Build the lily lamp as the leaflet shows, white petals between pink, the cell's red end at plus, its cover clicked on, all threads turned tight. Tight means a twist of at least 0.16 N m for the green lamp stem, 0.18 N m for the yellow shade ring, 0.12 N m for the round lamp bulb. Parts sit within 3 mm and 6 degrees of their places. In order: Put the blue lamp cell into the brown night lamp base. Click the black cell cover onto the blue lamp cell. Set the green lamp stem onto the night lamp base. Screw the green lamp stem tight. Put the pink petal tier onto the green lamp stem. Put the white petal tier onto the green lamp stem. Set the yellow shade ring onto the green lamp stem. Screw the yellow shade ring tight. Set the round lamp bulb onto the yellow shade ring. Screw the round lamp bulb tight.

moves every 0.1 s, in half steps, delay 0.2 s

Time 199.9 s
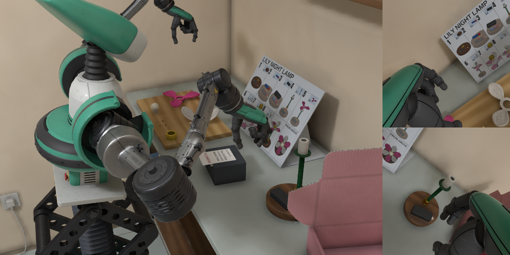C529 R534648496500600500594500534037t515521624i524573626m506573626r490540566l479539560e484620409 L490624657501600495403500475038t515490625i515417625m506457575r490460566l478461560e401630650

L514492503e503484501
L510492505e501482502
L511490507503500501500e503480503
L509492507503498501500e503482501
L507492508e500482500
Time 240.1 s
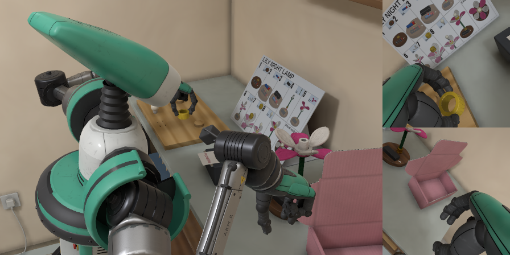C529 R535630397500600500581500559037t515521624i524573626m506573626r490540566l479539560e483639330 L489671597500600501406501466035t515479624i524429626m507429626r490458557l478459551e387630560

L558414447498472501500e556492543
L560420442497470499500e570490547
L566432436500466500500e585488552
L573444431500462500500
L579460425500458500500
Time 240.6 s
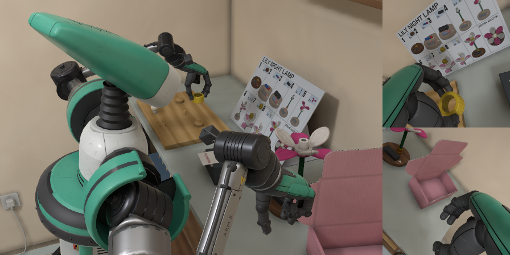C529 R535630397500600500581500559037t515521624i524573626m506573626r490540566l479539560e484640330 L502650584500600500418500443035t515479624i524429626m507429626r490458556l478458551e398627569

L582476421498456501500
L583488419498456501500
L584496421500456500500
L583500419501454502500e660480495
L583502419501454502500e655466476
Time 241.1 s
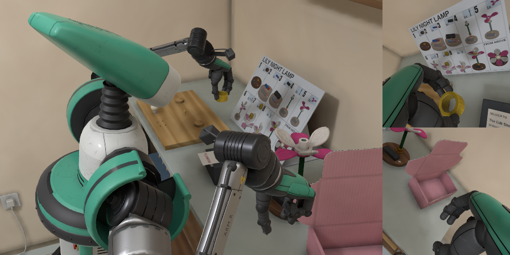C529 R535630397500600500581500559037t515521624i524573626m506573626r490540566l479539560e484640330 L521642565500600500443500418035t515479624i524429626m507429626r490458556l478458551e430622579

L585500416500456500500e638436459
Re496496499 L583498417500456500500e621416441
L581498419500456500500e611412426
L580500420500456500500e607428413
L584496421501456497500e604442399
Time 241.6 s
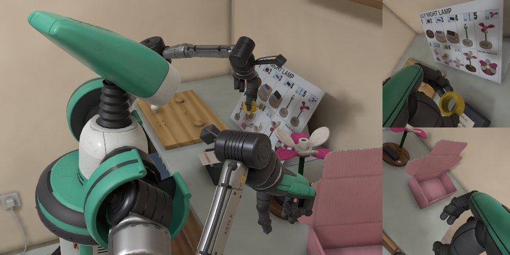C529 R535630397500600500581500559037t515521624i524573626m506573626r490540566l479539560e483639330 L542642545499600500479500402035t515479624i524429626m507429626r490458556l478458551e466610572

L583498419501456497500e595452387
L581498419499456498500e589466376
L580500420499456498500e582478362
L575504426499458498500e572498359
L568510435501464497500e562514359
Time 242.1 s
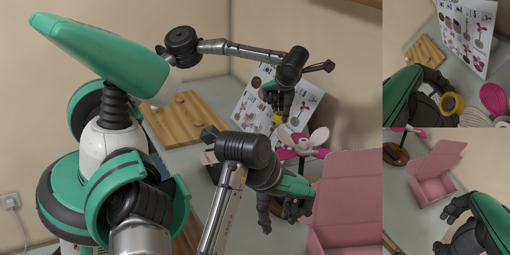C529 R535630397500600500581500559037t515521624i524573626m506573626r490540566l479539560e484639330 L562642525499600500518500402035t515479624i524429626m507429626r490458556l478458551e492596545

L549518453499474498500e540526394
L525524476e525524446
L507520495499496498500e508516493
L499514503
hold
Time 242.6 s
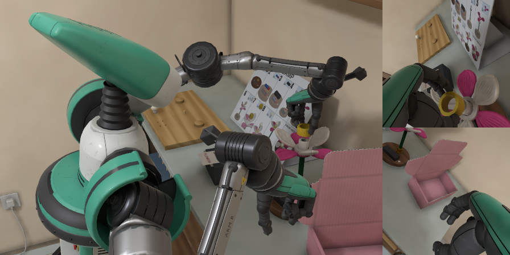C529 R535630397500600500581500559037t515521624i524573626m506573626r490540566l479539560e484639330 L574646512499600500540500409035t515479624i524429626m507429626r490458556l478458551e505599516

hold
hold
L503510501
L503520503
L501526504
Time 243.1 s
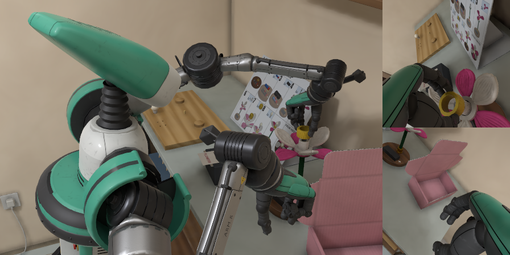C529 R535630397500600500581500559037t515521624i524573626m506573626r490540566l479539560e483639330 L574647512500600500540500409035t515479624i524429626m507429626r490458556l478458551e505601517

L501522502e504518511
L500520500e503520514
L500518500e503516509
L498516501e503512508
L498516501
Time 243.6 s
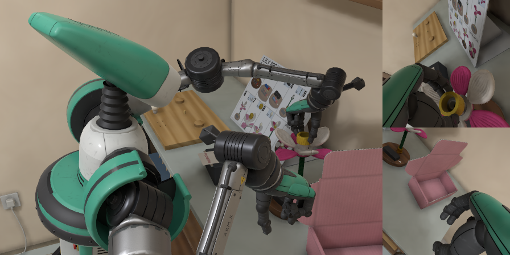C529 R535630397500600500581500559037t515521624i524573626m506573626r490540566l479539560e484640330 L575653513500600500540500409035t515479624i524429626m507429626r490458556l478458551e506604519

Lt502486497i499508498m499508497r500499499
hold
hold
L502502499500520500500
L502502499500542500500
L504502499500568500500
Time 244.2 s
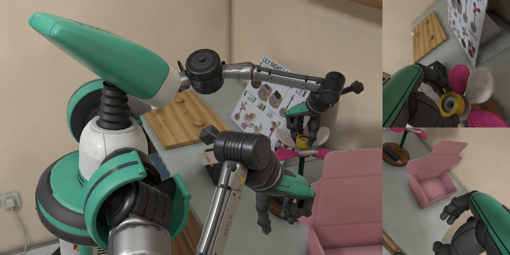C529 R535630397500600500581500559037t515521624i524573625m506573626r490540566l479539560e484640330 L575655513500600500540500408035t515480624i524430625m506430625r490457556l478458551e506605521

L504502501500588500500
L504502501500602500500e451464582
L506502498500610500500
L506502498500612500500t501486497m501506498
L504502499500612500500e444504586
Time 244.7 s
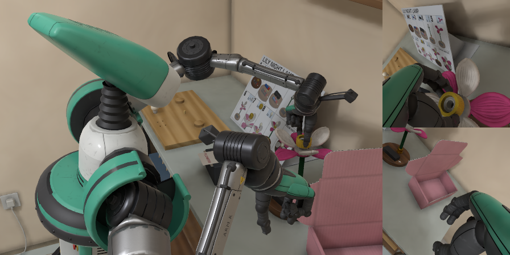C529 R535630397500600500581500559037t515521624i524573625m506573626r490540566l479539560e484640330 L575655513500600500482500402035t515480624i524430625m505430625r490457556l478458551e499600534

L504502499497610499500
L503502497497610499500e444520574
L503502497499610498500
L503502497499610498500
L501504497499608498500
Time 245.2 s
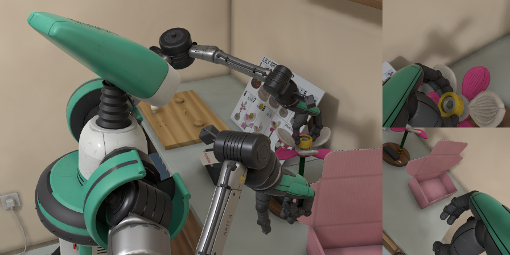C529 R535630397500600500581500559037t515521624i524573626m506573626r490540566l479539560e483639330 L575656513499600500409500459035t514480624i524431625m506430625r490457556l478458551e485600555

L501504497500604500500
L501504497498602501500e509546507
L501504497498600501500
L499504496498602501500
L499506496498608501500
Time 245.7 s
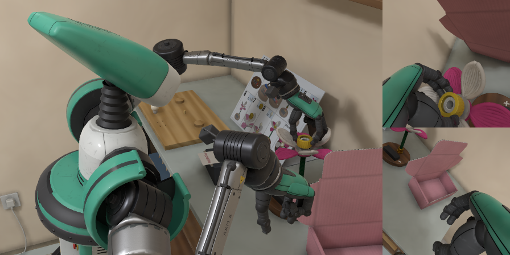C529 R535630397500600500581500559037t515521624i524573626m506573626r490540566l479539560e483639330 L575656512500600501412499548035t515480624i524431625m506430625r490457556l478458551e481611563

L498506494499610503500
L496506495499606503500e575514420
L495506493499590503500
L496506495499570503500
L496506495501546502500
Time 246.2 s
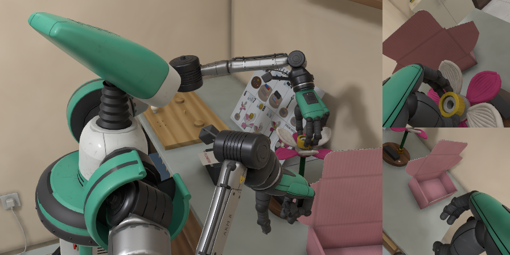C529 R535630397500600500581500559037t515521624i524573626m506573626r490540566l479539560e484640330 L575655512501600500483500598035t516481624i524431625m506431624r490457556l478458551e494620552

Li499505499m500504500
L496504495
hold
hold
Lt500489498i499503499m500503499
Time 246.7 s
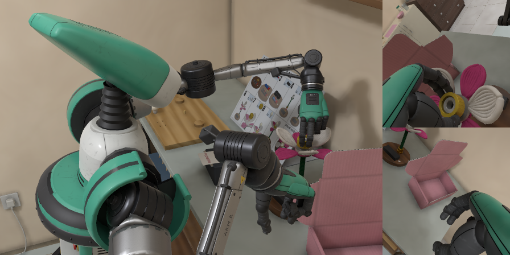C529 R535630397500600500581500559037t515521624i524573625m506573626r490540566l479539560e484640330 L575655512502600500517500598035t515481624i524431625m506431625r490457556l478458551e501620541

Lt500497500i500501500m500501500
Lt500501500i500499500m500499500
Lt500501500i500498500m500498500
Lt500501500i500497500m500497500
Lt500501500i500497500m500497500
Lt500503500i500493500m500493500r500501502l500501501
Lt500503500i500493500m500493500r500502504l500502504
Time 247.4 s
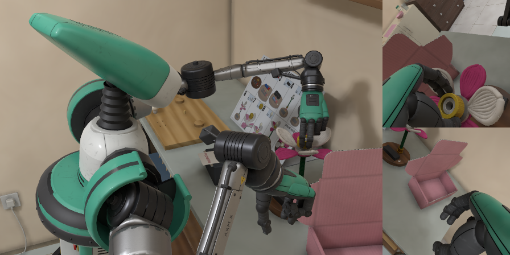C529 R535630397500600500581500559037t515521624i524573626m506573626r490540566l479539560e484640330 L575656511501600500517500598041t515485624i524429625m506429625r490457556l478458551e501620541

Ll501503504
Lt500501500r500501506l501501505
Lt500498500m500499500
Lt500497500r500500504l500500503
L500500500
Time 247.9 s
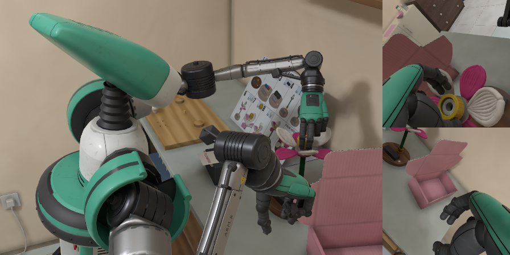C529 R535630397500600500581500559037t515521624i524573625m506573626r490540566l479539560e484640330 L575656511500600500517500598051t515488624i524422625m506422625r490459560l478461555e501620541

Lr500500502l500500502
Lr500500502
hold
L501500504500488500500l501500501
L505498507500470500500t500498500
L505498509500444500500e460498561
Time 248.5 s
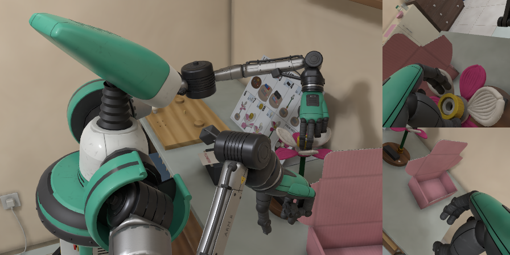C529 R535630397500600500581500559037t515521624i524573626m506573626r490540566l479539560e484640330 L575656511500600500517500599049t515486624i524422625m506421625r490459566l478460559e501620541

L505498507500420500500t500499500r500501500e441494579
L501496504500402500500e428486583
L501496502499394498500t500501500
L500494500499392498500
L500494500497396497500e447454536
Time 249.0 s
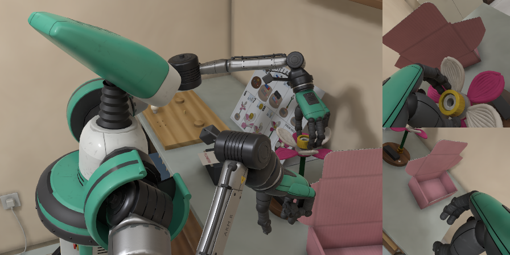C529 R535630397500600500581500559037t515521624i524573626m506573626r490540566l479539560e483639330 L576656513499600501457498590048t515485624i524422625m506421625r490460566l479461560e491619555

L501494497497398497500
L499496498499400498500
L499496498500398500500
L500496500500394500500e515442465
L502496499500390500500
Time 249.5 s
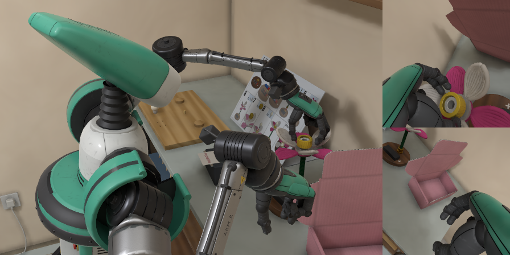C529 R535630397500600500581500559037t515521624i524573626m506573626r490540566l479539560e484640330 L576656513500600500403500523049t515485624i524422625m506421625r490460566l479461560e480608563

L502496499501388502500
L499498498501388502500e558470424
L500498500503388501500
L498496501503388501500
L497498499501386502500e562508407
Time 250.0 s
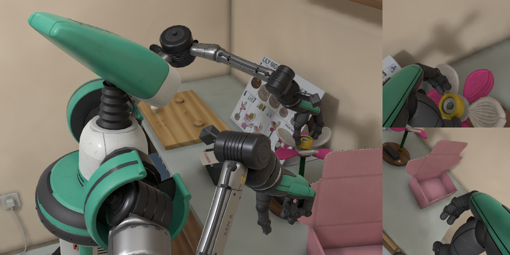C529 R535630397500600500581500559037t515521624i524573625m506573626r490540566l479539560e484639330 L576655513500600499424499435049t515485624i524422625m506421625r490460566l479461560e487598551

L497498497501388502500
L497500497501392504500
L497500497501402504500e545538412
L497500497499422503500
L497498499501446502500
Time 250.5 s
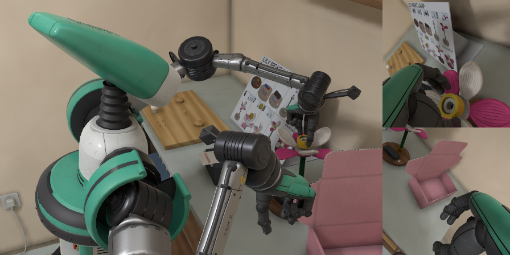C529 R535630397500600500581500559037t515521624i524573626m506573626r490540566l479539560e483639330 L576655513501600500509500400049t515485624i524422625m506421625r490460566l479461560e501600530

L496500499501472502500
hold
hold
Lt500499500m500501500
Lt500495500i500504500m500505500
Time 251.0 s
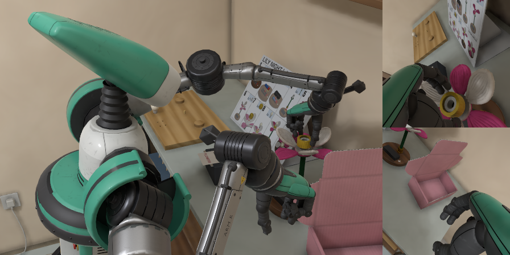C529 R535630397500600500581500559037t515521624i524573626m506573626r490540566l479539560e483639330 L575655513500600500541500409049t515485624i524422625m506421625r490460566l479461560e506606518

hold
Lt500495500i500504500m500505500
Lt500496500i500504500m500505500
Lt500496500
Lt500501500i500504501m500499500
Lt500497499i500500501m500502499
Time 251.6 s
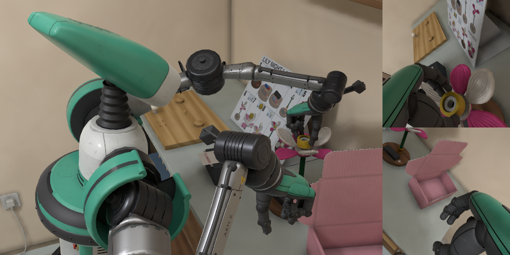C529 R535630397500600500581500559037t515521624i524573626m506573626r490540566l479539560e483639330 L575655513500600500540500408038t515480625i524427625m506428626r490460566l479461560e506606518

Lt500491498i500502499m500504498r500499498l500500498
Lt501485497i499505498m500507498r500500497
Lm500507498l501500497
L500498500500514500500i499506499m500507498r500500497
L501498502500534500500r500500497l501500498
L501498502499560498500l500500498
L503500501499582498500r500500497l500500498
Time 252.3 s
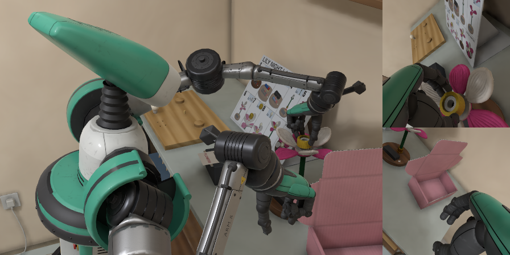C529 R535630397500600500581500559037t515521624i524573626m506573626r490540566l479539560e483639330 L576655513500600501535501406036t516479624i523428625m506428625r490460562l479461557e506605519

L503500501500598500500
L503498501500606500500r500500497l500499498e447472587
L502500499500610500500
L503500501500612500500e438492588
L503500501498612501500t501486497r499499499l500499498
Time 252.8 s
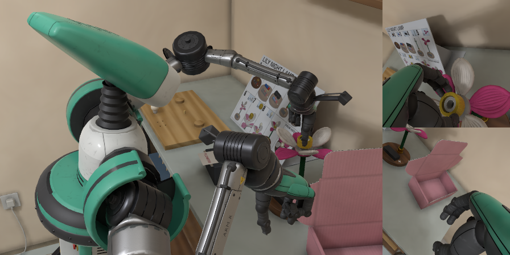C529 R535630397500600500581500559037t515521624i524573626m506573626r490540566l479539560e483639330 L576655513500600500460500409036t515479624i523428625m506428625r491460559l479460553e498598537

L503500501497612499500
L502500499497612499500e449532570
L503500501499610498500m500506499r500499499l500499499
L504502501499608498500
L503502501497604499500
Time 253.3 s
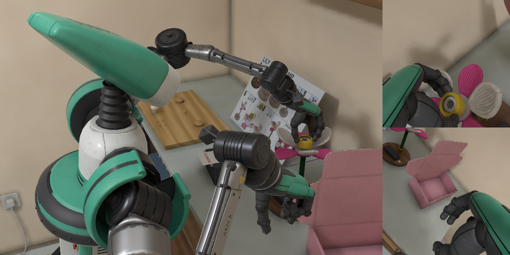C529 R535630397500600500581500559037t515521624i524573626m506573626r490540566l479539560e483639330 L575655512499600501402499482036t515479624i523429625m506428625r490459557l478459551e484601557

L503502501497602499500r500498499
L502504499498600501500
L502504499498602501500
L502506499499606503500
L501506497497610503500
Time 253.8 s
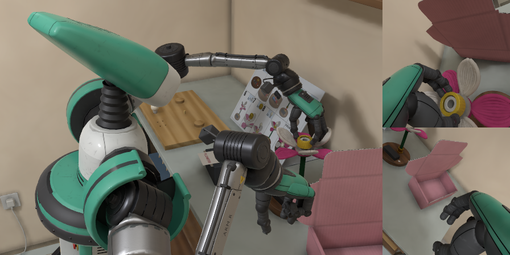C529 R535630397500600500581500559037t515521624i524573626m506573626r490540566l479539560e483639330 L575655512501600502424499565036t516479624i523429625m506429625r490457556l478458551e481613563

L499506496497608503500
L499506496497596503500
L499506496499576503500e561494410
L497506497499552503500
L497506497501528502500
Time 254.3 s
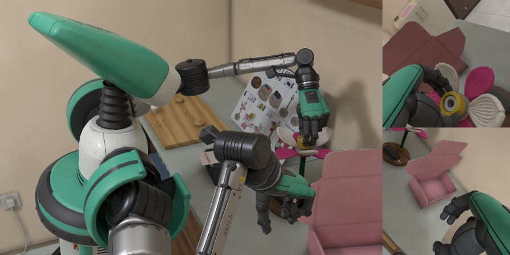C529 R535630397500600500581500559037t515521624i524573626m506573626r490540566l479539560e483639330 L576655513501600500502500600036t516479624i523428625m506429625r490457556l478458551e497621548

Lt498486497
hold
hold
L499502496t500488498i500504499m500505499
Lt500495500i500502500m500502500
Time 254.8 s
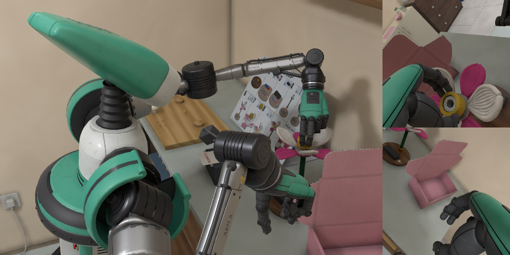C529 R535630397500600500581500559037t515521624i524573626m506573626r490540566l479539560e483639330 L575655513501600500520500598036t515479624i523428625m506429625r490457556l478458551e502619539

Lt501500500i500499500m500499500
L499502498499498503500t500501500i500498500
L499502498499490503500t500501500i500498500m500498500
L502500499499476503500t500501500i500497500m500497500
L503500501500452500500t500503500i500496500m500495500e461500563
L503500501500428500500
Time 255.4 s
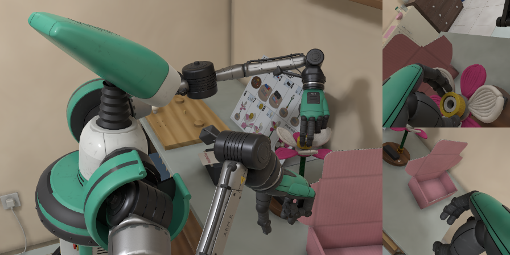C529 R535630397500600500581500559037t515521624i524573625m506573626r490540566l479539560e483639330 L575655512500600500517500599040t515482624i524427625m506428625r490457556l478458551e502619540

L499498503500408500500m500498500
L499498503500398500500i500499500m500498500r500502504l500502504e425484580
L501496502499392498500i500499500r500501504l500501503
L500496500497392499500i500499500r500502507l501502506
L499496498497394499500l500500503e458450524
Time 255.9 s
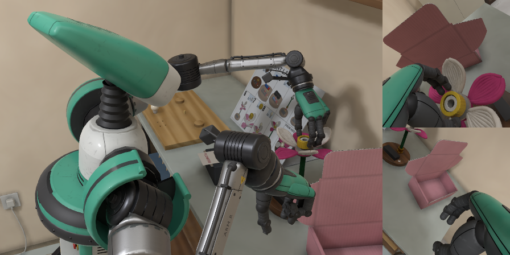C529 R535630397500600500581500559037t515521624i524573626m506573626r490540566l479539560e483639330 L576655513499600501456498590047t515485624i524423625m506423625r490457556l478458551e489618557

L499498498499396498500r500500504l500500503
L499498498499396498500i500499500r500500502l500500502
L499498498499394498500r500500502
L502498499500394500500e529450456
L502498499503392501500r500500502l500500501
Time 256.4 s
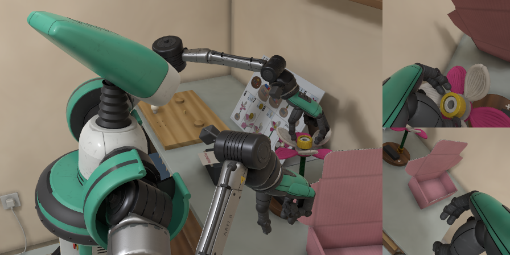C529 R535630397500600500581500559037t515521624i524573626m506573626r490540566l479539560e483639330 L576655513499600500402499520048t515485624i524422625m506421625r490459564l478460557e480607563

L500500500503392501500
L500498500503392501500l500501501e557474422
L498498501501390502500l501501501
L498498501501390502500
L497500499501392502500e558510409
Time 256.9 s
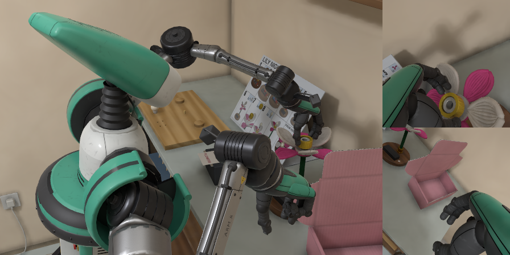C529 R535630397500600500581500559037t515521624i524573626m506573626r490540566l479539560e484639330 L576655513500600499431500428049t515485624i524421625m506421625r490459566l478461559e492597545

L497500499501392504500
L497500499501398504500
L497502497501410502500
L497500499501434502500
L497500499501458502500
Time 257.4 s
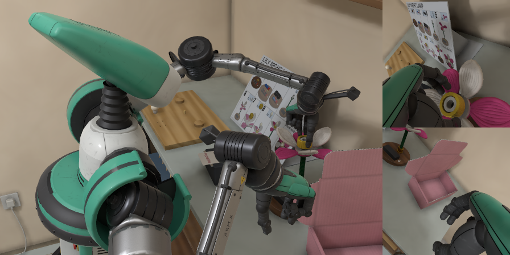C529 R535630397500600500581500559037t515521624i524573626m506573626r490540566l479539560e484640330 L576655513501600500507499400049t515485624i524421625m506421625r490459566l479461560e502601528

L497500499501480502500
L497500499500492500500
hold
hold
hold
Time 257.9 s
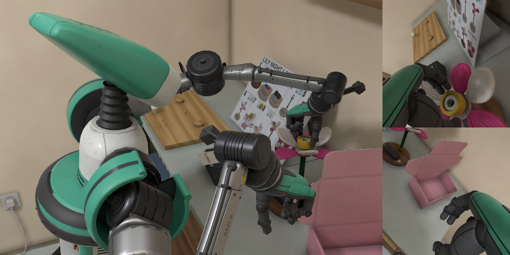C529 R535630397500600500581500559037t515521624i524573626m506573626r490540566l479539560e484639330 L575655513500600500541500409049t515485624i524421625m506421625r490459566l479461560e507607519

Lt500495500i500504500m500505500
hold
Li500504500m500505500
Lt500496500i500504500m500505500
Lt500496500
Li500504500m500501500
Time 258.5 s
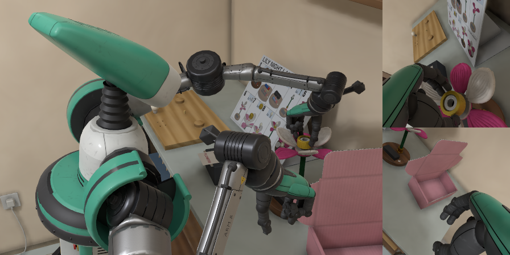C529 R535630397500600500581500559037t515521624i524573626m506573626r490540566l479539560e484640330 L575655513500600500541500409040t515481624i524425625m506426625r490459566l479461560e506607519

Li499500500m500501499
Lt500492499i499502500m500504499r500500498l500500498
L500500500t501487497i499505499m500507498r500500497
Lt501487497i500506499l501500497
L500500500500510500500t501486497i500508499m500509498r500500497
L500500500500528500500r500500497l501499497
L501500502500552500500
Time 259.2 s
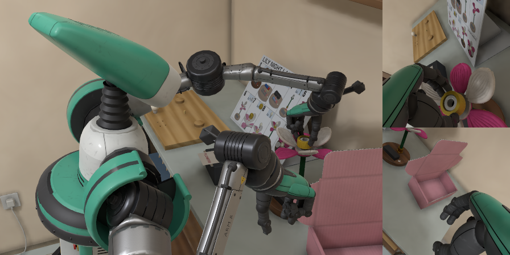C529 R535630397500600500581500559037t515521624i524573625m506573626r490540566l479539560e484640330 L575655513500600500541500409035t515478624i523427625m506428625r490459564l479461558e506607519

L501500502500576500500r500500497l500500498e466462565
L503500501500594500500l500500498
L503500501499606498500r500500497l500500498
L503500501499610498500e443480591
L503500501499610498500r499499498l500499498
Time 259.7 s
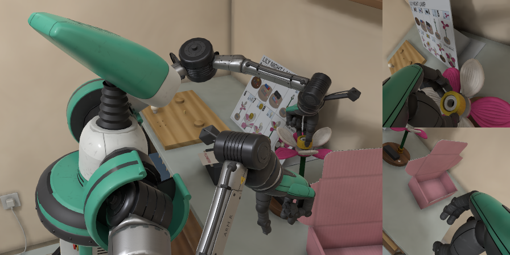C529 R535630397500600500581500559037t515521624i524573626m506573626r490540566l479539560e484640330 L575655513500600500483500401035t515478624i524428625m506429625r491460560l479460554e498599536

L503502501500610500500
L503500501500612500500e439514579
L503502501500612500500m500507498r500499499l500499499
L503502501497612499500
L503502501497608499500
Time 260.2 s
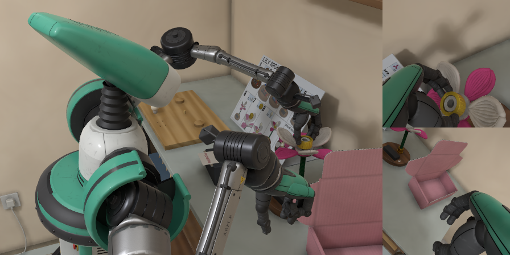C529 R535630397500600500581500559037t515521624i524573626m506573626r490540566l479539560e484640330 L575656513500600501414500449035t515479624i524429625m506430625r490459557l479459552e487599553

L505502502497604499500i499505499r500499499
L504504501500602500500
L504504501500602500500
L503506501498602501500
L502506499498606501500
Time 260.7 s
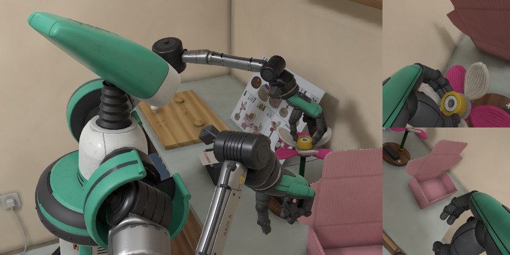C529 R535630397500600500581500559037t515521624i524573626m506573626r490540566l479539560e483639330 L576656513500600501408500539035t516479624i524428625m506430625r490458556l478458551e480611564

L501508497499608503500
L501508497499608503500
L499508496499602503500t498485497i499507499
L499508496499584503500
L497508497501562504500e552488415
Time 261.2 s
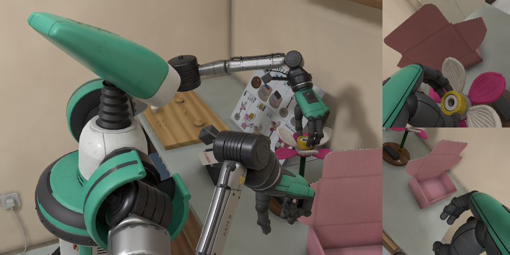C529 R535630397500600500581500559037t515521624i524573626m506573626r490540566l479539560e483639330 L576655513501600501474500596035t518478624i524428625m506430625r490457556l478458551e493621554

L497506499501534504500e531488444
hold
hold
hold
L499504498t499493499i500503499m500504499
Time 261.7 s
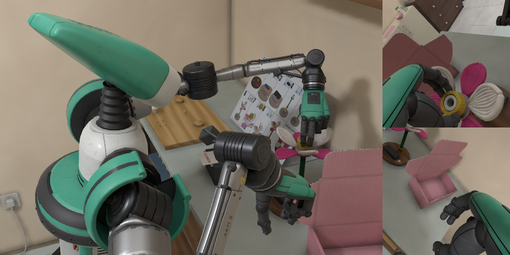C529 R535630397500600500581500559037t515521624i524573626m506573626r490540566l479539560e484640330 L576655513501600500519500598035t516478624i524428625m506429625r490457556l478458551e503619538

L499502498t501500500i500501500m500501500
Lt500501500i500499500m500499500
Lt500501500i500498500m500498500
L497502499499490503500t500502500i500497500m500498500
L497502499500476500500t500502500i500497500m500497500
